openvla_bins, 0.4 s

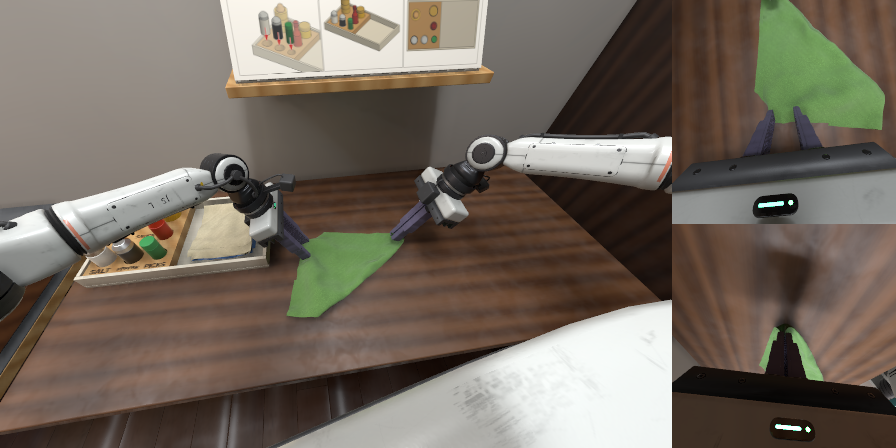R 152 26 605, -47 59 66, 15 79 -60, 2. L -80 56 597, 42 55 72, 15 74 -65, 35. Base. Head -19 49. Camera 1303, 0 -66 -75

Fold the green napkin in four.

128 128 128 128 128 128 0 129 130 131 128 128 128 61 128 128 128 128 128
